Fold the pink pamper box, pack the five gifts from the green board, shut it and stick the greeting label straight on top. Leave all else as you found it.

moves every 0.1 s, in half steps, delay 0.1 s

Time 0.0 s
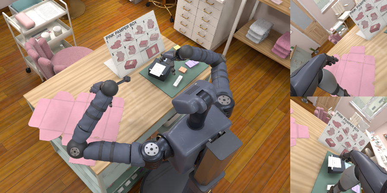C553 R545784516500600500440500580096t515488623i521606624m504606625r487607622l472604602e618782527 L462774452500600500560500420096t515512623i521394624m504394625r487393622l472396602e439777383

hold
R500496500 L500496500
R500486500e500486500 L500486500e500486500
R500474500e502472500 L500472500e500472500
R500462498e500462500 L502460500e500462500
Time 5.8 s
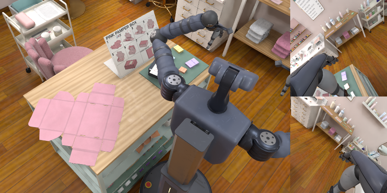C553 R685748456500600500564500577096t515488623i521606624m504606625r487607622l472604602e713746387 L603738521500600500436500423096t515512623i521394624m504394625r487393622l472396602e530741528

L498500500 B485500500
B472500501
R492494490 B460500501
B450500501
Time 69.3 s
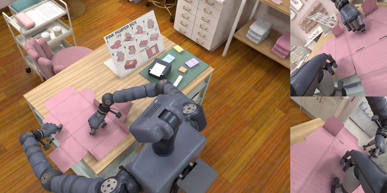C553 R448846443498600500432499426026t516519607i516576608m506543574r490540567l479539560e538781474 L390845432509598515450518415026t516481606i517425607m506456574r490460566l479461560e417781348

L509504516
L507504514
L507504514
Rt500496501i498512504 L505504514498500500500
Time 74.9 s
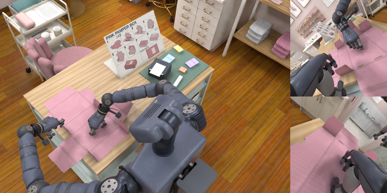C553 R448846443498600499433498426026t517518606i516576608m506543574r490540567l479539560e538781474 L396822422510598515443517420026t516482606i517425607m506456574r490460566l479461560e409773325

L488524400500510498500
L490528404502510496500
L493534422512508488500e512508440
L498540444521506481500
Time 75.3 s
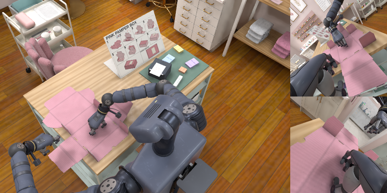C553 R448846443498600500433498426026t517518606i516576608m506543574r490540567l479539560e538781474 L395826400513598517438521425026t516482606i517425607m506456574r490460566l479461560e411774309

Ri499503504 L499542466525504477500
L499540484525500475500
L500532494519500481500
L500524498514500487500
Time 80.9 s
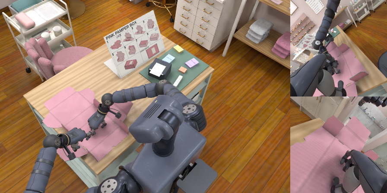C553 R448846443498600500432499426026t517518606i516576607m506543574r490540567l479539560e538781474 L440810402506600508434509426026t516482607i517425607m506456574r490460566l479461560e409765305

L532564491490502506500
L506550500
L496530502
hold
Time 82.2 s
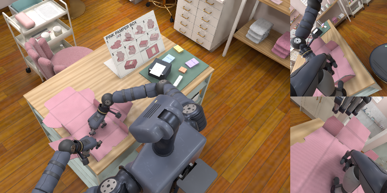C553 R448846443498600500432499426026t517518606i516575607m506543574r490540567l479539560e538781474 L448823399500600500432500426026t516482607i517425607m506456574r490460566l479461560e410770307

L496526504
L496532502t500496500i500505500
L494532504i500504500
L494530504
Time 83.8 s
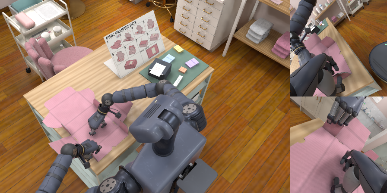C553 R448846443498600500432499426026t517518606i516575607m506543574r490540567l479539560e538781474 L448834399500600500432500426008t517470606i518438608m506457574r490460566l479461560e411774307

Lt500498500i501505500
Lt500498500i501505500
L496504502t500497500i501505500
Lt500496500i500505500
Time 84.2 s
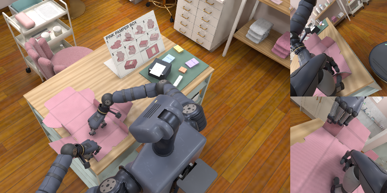C553 R448846443498600500432499426026t517518606i516575607m506543574r490540567l479539560e538781474 L448834399500600500432500426001t517466606i519444608m506457574r490460566l479461560e411774307

Lt500500499i500501499
Lt501495497i501504496m500500498r500500498l500500498
Lt502490494i502509493m500500497r500500497l501500497
Lt502486492i502511492m500500497
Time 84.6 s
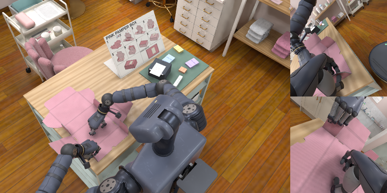C553 R448846443498600500432499426026t517518606i516575607m506543574r490540567l479539560e538781474 L448834399500600500432500426000t517465606i520449606m506456573r490460565l478461559e411774307

L496502504i502509494m500500497r500500497l501499497
Lt502485492i502511494m500500497r500500497
Lm500500497l500500498
Lm500500497r500500497l500500498
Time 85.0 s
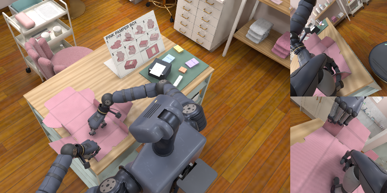C553 R448846443498600500432499426026t517518606i516575607m506543574r490540567l479539560e538781474 L448834399500600500432500427000t517464606i520449606m506455570r490460561l479460555e411774307

Lm500500497l500500498
hold
Li503512492m500500497r499499498l500499498
L488498508498498498500
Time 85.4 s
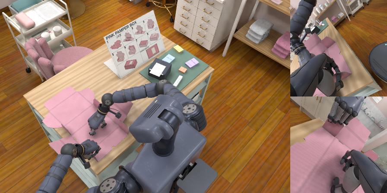C553 R448846443498600500432499426026t517518606i516575607m506543574r490540567l479539560e538781474 L448834399500600500432500427000t517463606i519449606m506455567r491460559l479460553e411774307

L481490515496500496500m500500497r500499498
L475486523496500496500
L471486527496500496500m500500498r500499499l500499499
Ri499502504 L467486529494500494500
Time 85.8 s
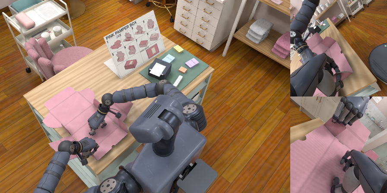C553 R448846443498600500432498426026t517518606i516576607m506543574r490540567l479539560e538781474 L445831402503600497432500426000t518463606i519449606m506455564r490458557l478459551e410773311

L463490533494500494500
L461494535496498494500r500499499e493492532
L461498535496498494500
L461504533494500494500
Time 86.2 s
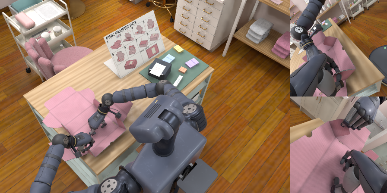C553 R448846443498600500432498426026t517518606i516576607m506543574r490540567l479539560e538781474 L439829407507600494433500426000t518463606i519449607m506455563r490458556l478458551e409773316

L463510533494500496500
L465514533496500496500
L465518533496500494500
L469522529496500494500
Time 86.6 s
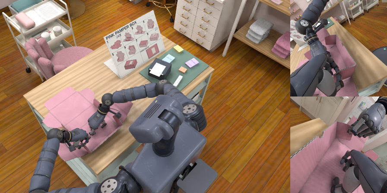C553 R448846443498600500432498426026t517518606i516576607m506543574r490540567l479539560e538781474 L433831413512599490432500426000t518463606i519449607m506455563r490457556l478458551e410774325

L473522525496500496500
L479520521496500496500
L483518517t500486492i503513491
L485516515498500498500
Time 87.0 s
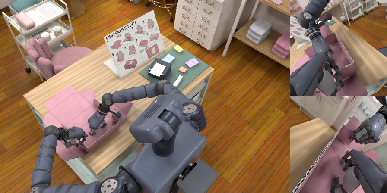C553 R448846443498600500432498426026t517518606i516576607m506543574r490540567l479539560e538781474 L429834416515598487432500426000t519463606i519449607m506455563r490457556l478458551e410776330

L486514511
L490510508
hold
hold
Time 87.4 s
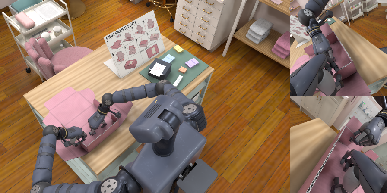C553 R448846443498600500432498426026t517519606i516576607m506543574r490540567l479539560e538781474 L428835417515598486432500426000t518463606i519449607m506455563r490457556l478458551e411776332

L496504504
hold
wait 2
L496504504
hold
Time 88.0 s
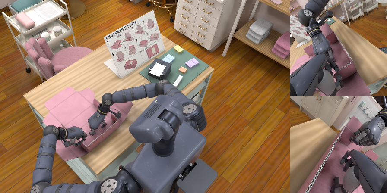C553 R448846443498600500432498426026t517519606i516576607m506543574r490540567l479539560e538781474 L428835417515598486432500426000t518463606i519449607m506455563r490457556l478458551e411776332

Rt499502501
hold
Lt500489494i502511492
L492506504t500496498i501504497
L490506506t500501500i500499500
Lt500502500i499498500
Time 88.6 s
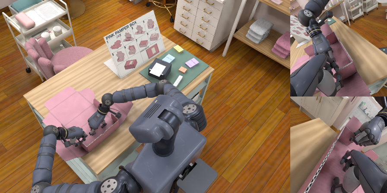C553 R448846443498600500432498427026t517519606i516576607m506543574r490540567l479539560e538781474 L428835417515598486432500426000t518463606i520449607m506455563r490457556l478458551e411776332

Lt499504500i499497500
Lt500505500i499496500
Lt499510502i498486501m500499503r500502503l500501501
Lt499511501i498484501m500500505r500502506l501502505
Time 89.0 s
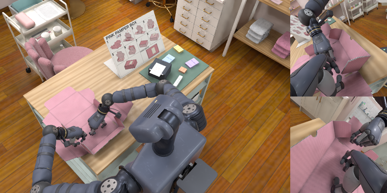C553 R448846443498600500432498427026t517519606i516576607m506543574r490540567l479539560e538781474 L428835418515598487432500426002t518467606i519446607m506455563r490457556l478458551e411776332

L496500502t499507501m500500506r500502506l500502504
L496464504t499502499m500500506r500500503l501502504
L492424506t500500499m500501505r500500502l500501504
L479416519502500502500m500501504r500500502
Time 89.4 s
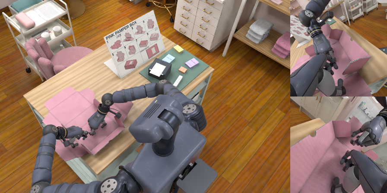C553 R448846443498600500432498427026t517519606i516576607m506543574r490540567l479539560e538781474 L428832417515598486432500426019t517477607i517430608m506455569r490460562l478461555e410775332

L461432533504500504500m500501503l500500503
L442460550506500508500r500500502
L430486565508500510500r500500502e504478556
L424498569510500512500
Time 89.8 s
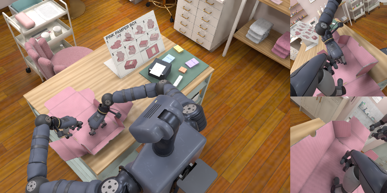C553 R448846443498600500432498427026t517519606i516576607m506543574r490540567l479539560e538781474 L420816424511599490432500426018t517476606i517430608m506456574r490460564l478461559e409769336

L422502569510500512500r500500501
L428520563510500512500
Rt500501502 L438538556508500512500
L459548536
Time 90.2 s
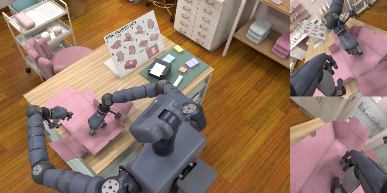C553 R448846443498600500432498427026t517519606i516576607m506543574r490540567l479539560e538781474 L405817438503600498432501426018t517476606i517430608m506456574r490460566l478461560e412766352

L483548515
L494534504
L496516502
hold
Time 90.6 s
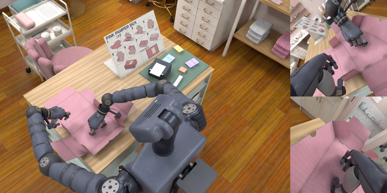C553 R448846442498600500432499426026t517518606i516575607m506543574r490540567l479539560e538781474 L400825442500600500432500426018t517476606i517430608m506456574r490460566l478461560e416768359

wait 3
Rt499502501
L496506504
hold
L496506504
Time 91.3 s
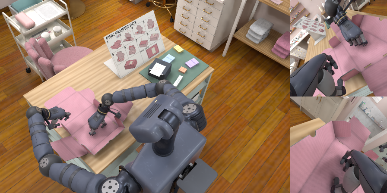C553 R448846443498600500432499426026t517518606i516575607m506543574r490540567l479539560e538781474 L400825442500600500432500426018t517476606i517430608m506456574r490460566l478461560e416768359

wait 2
L496518504t500499500i500501500
L496532504t500495499i501505498m500500498r500500499l501499499
L494538504t500498500i500502499m500501500r499500500l501500500
L494536504t500494499i501506498m500500498r500500498l500500498
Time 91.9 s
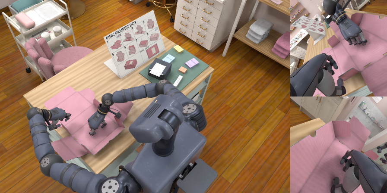C553 R448846443498600500432499427026t517518606i516575607m506543574r490540567l479539560e538781474 L400828442500600500432500426016t517475606i517432607m506456574r490460565l479461559e417770360

L496530504t500501500i500501500m500500501r500500501l500500501
L496520504t500496499i500505499m500500499r500500499l500500499
L494512502t500502501i499497502m500500502r500500502l500500501
Lr500500501
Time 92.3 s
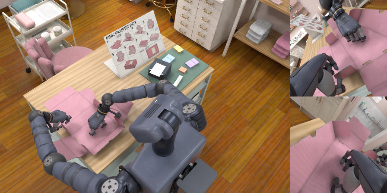C553 R448846443498600500432498426026t517518606i516575607m506543574r490540567l479539560e538781474 L400834443500600500432500426011t517472605i518435606m506457573r490460565l479461559e419772362

hold
Li500499500
L496504504t500496500i500504500
Li501505500
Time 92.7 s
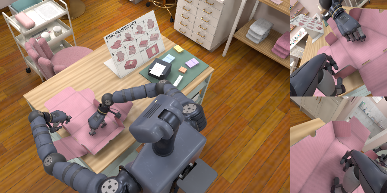C553 R448846443498600500432498427026t517518606i516575607m506543574r490540567l479539560e538781474 L400834442500600500432500426014t517473606i517433608m506457574r490460566l478461559e419772361

Lt500496500i500505500
Li501505500
Lt500498500i500505500
Li500505500
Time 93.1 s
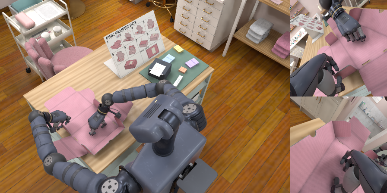C553 R448846443498600500432498427026t517518606i516575607m506543574r490540567l479539560e538781474 L400834443500600500432500426006t517469606i518439608m506457574r490460566l478461559e419772362

Lt500497500i500505500
Lt501497500i501505500
Lt501496500i501505500
Lt500497500i501505499
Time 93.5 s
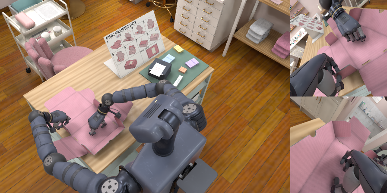C553 R448846443498600500432498427026t517518606i516575607m506543574r490540567l479539560e538781474 L400834443500600500432500426000t518465607i519446608m506457574r490460566l478461559e419772362

Lt500501500i500501500
Lt500498498i500503498m500500499r500500499l500500499
Lt501493495i501506495m500500497r500500497l501500497
Lt501494496i501505496
Li501505497m500500497r500500497l501499497
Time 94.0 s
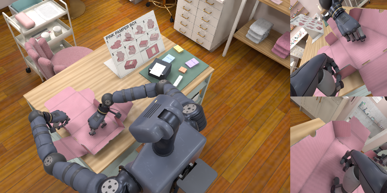C553 R448846443498600500432498427026t517518606i516575607m506543574r490540567l479539560e538781474 L400834443500600500432500426000t518464606i519449607m506456573r490460565l479461558e419772362

Lt500493497i501506497m500500497r500500497l501499498
Ri499502505 Lt501492496i502507496m500500497l500500498
Li502507495m500500497r500500497l500500498
L496504502500500500500t501489495i502510494m500500497l500500498
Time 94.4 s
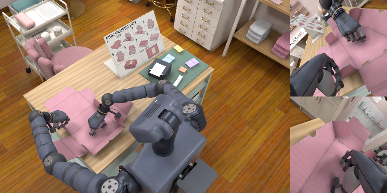C553 R448846442498600500432498426026t517518606i516575607m506543574r490540567l479539560e538781474 L400834443500600500432500426000t518464605i519449607m507456570r490460561l479460555e419772362

Lm500500497r500499497l500499498
Ri499503504 Lt501488495m500500497l500499498
Lt501488494i502511493m500500497r500499498
Lt501488493i502512492m500500497r499499498l500499499
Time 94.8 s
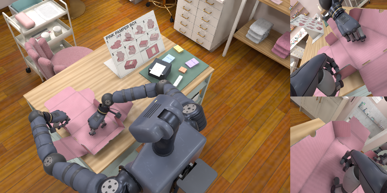C553 R448846442498600499432498426026t516519606i516575608m506543574r490540567l479539560e538781474 L400834443500600500432500426000t518463606i520449607m507456566r490459558l479459552e419772361

L498502500500500500500t502486491i503514490l500499499
L504496494502500502500m500499498r499499499
Rt499501502 L510490488504500504500r500498499e474500449
L517488483504498506500
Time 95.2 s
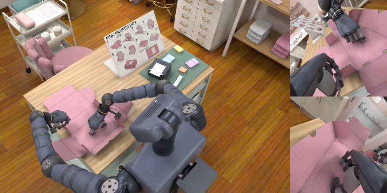C553 R448846442498600499432498426026t516519606i516575607m506543574r490540567l479539560e538781474 L401833442498600502432500426000t518463606i519449608m507455563r490458556l478458551e418772358

L523488481506496506500
L527490477506496506500
L529494475506494506500
L531498477506490504500
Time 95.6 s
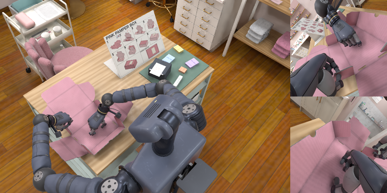C553 R448846442498600499432498426026t516519606i516575607m506543574r490540567l479539560e538782474 L406829437493599507434500425000t518463606i519449608m507455563r490457556l478458551e412773345

L533504479506486504500
Ri499504504 L535510481506484504500
L535516483508478504500
L536520487508472502500e496502456
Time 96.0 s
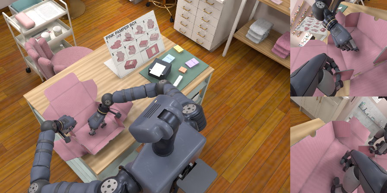C553 R448846442498600499432498426026t516519606i516575607m506543574r490540567l479539560e538782474 L413829433487599511443502418000t517462606i519448608m507455563r490457556l478458551e410773333

L534524491508470500500
L530526497510468500500
L526528501510468498500
L520526503508472498500t503487493
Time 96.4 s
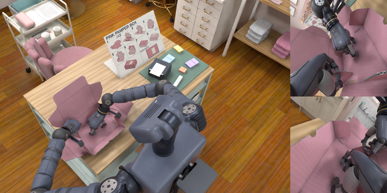C553 R448846442498600500432498426026t516519606i516575607m506543574r490540567l479539560e538782474 L420832431483597516467510406000t517462605i519448608m507455563r490457556l478458551e411776324

L514522505508474498500
L510518510506478498500
L506514510504484498500
L502512508502490498500
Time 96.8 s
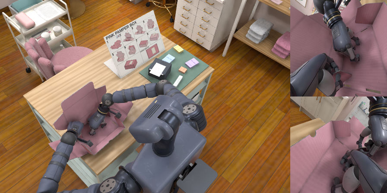C553 R448846442498600500432498427026t516519606i516575607m506543574r490540567l479539560e538782474 L423834432480596518482514403000t517462605i519448608m507455563r490457556l478458551e413781322

hold
hold
L500512504500500498500t503485492i504517486
Rt499500502 L500516504t504480488i505521481
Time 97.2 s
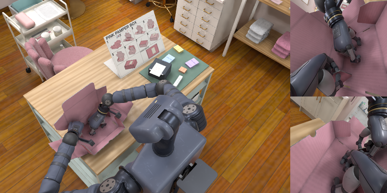C553 R448846442498600500432498427026t516519606i516575607m506543574r490540567l479539560e538782474 L423834432480596518485515402000t517462605i519448608m507455563r490457556l478458551e414783322

L500522504
L498524504t505479487i506522480
L496524504
L496528504t505479488
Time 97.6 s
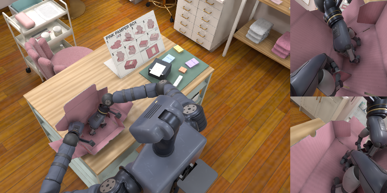C553 R448846442498600500432498427026t516519606i516575607m506543574r490540567l479539560e538782474 L423835432480596519486516402000t517462604i519448608m507455563r490457556l478458551e414784322

hold
R506540504t500500502 L496528502t504478486i505522482
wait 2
R498478504t497491508i498514510 L496530502
R504446504t496486515i499523518
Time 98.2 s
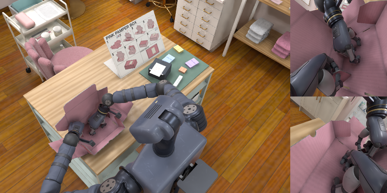C553 R448846442498600500432498427026t516519606i516576607m506543574r490540567l479539560e538782474 L423835432480596519486516402000t517462604i519448608m507455563r490457556l478458551e414784322

R504420506500508500500t498479515i500523512 L496530500
R510410506498516502500t502477508i501515504e529454529
R514412507496526504500t504484502
R518428509496532504500t501492500
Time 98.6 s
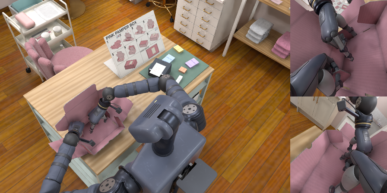C553 R450830443498600500428499431062t514497624i515603624m506543574r490540567l479539560e542774479 L423835433480596519486517402000t517462604i519448608m507455562r490457556l478458551e415784322

R520444511496534504500t499497499
R518456509496536504500t499499500
R518470507498536506500
R518478505500534508500
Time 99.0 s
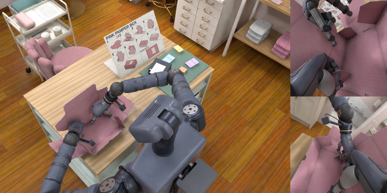C553 R455816444494600499413494452072t515488623i515606624m506543574r490540567l479539560e552768483 L423835433480596519486517402000t517462604i519448608m507455562r490457556l478458551e415784322

R518484503500534510500
R516490501502534510500
R514496499502532510500
R512498500502532512500
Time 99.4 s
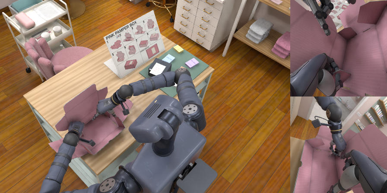C553 R460811444486599503403487479071t515488623i515606624m506543574r490540567l479539560e562769484 L423835433480596519486517402000t517462604i519448608m507455562r490457556l478458551e415784322

R514500499504534512500
R514502499506534512500
R512504500507534514500e510530488
R512506500505532514500
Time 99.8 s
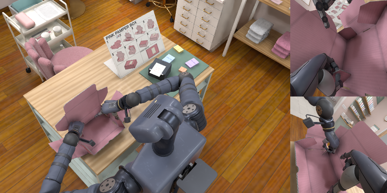C553 R463810444479597510402478500071t515488623i515606624m506543574r490540567l479539560e566774482 L423835433480596519486517402000t517462604i519448608m507455562r490457556l478458551e415784322

R512508500507532514500
R510510498507532514500
R510510496507532514500
R510510498506532512500
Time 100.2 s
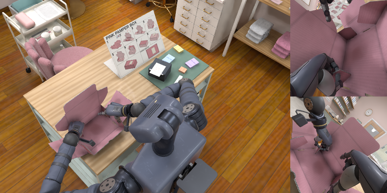C553 R466811443471594520408467523071t515488623i515606624m506543574r490540567l479539560e566783478 L423835433480596519486517402000t517462604i519448608m507455562r490457556l478458551e415784322

R510510498508532512500
R510512498509534514500
R510512496507534514500e477544467
R510512496506532512500
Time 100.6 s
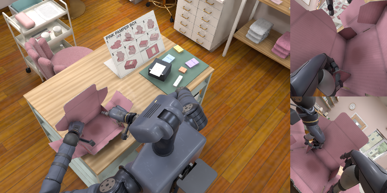C553 R470812442468588534423455545071t515488623i515606624m506543574r490540567l479539560e562796469 L423835433480596519486517402000t517462604i519448608m507455562r490457556l478458551e415784322

R508510498508532512500
R510512498509532514500
R510512496507532514500e484546451
R508510498506532512500e490548444
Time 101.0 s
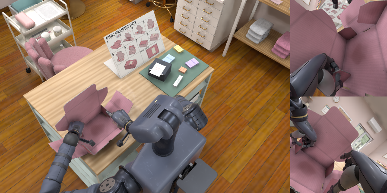C553 R473814442468583546439445557071t515488623i515606624m506543574r490540567l479539560e559802463 L423835433480596519486517402000t517462604i519448608m507455562r490457556l478458551e415784322

R506508500506526510500e494538450
R502508500504516506500e499526466
R500506502502508502500
hold
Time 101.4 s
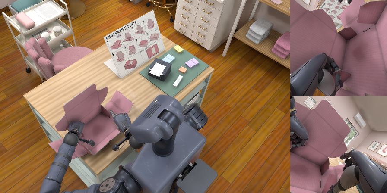C553 R475815441471579554455439565071t515488623i515606624m506543574r490540567l479539560e558811452 L423835433480596519486517402000t517462604i519448608m507455562r490457556l478458551e415784322

hold
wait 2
R494504504
R492506506
hold
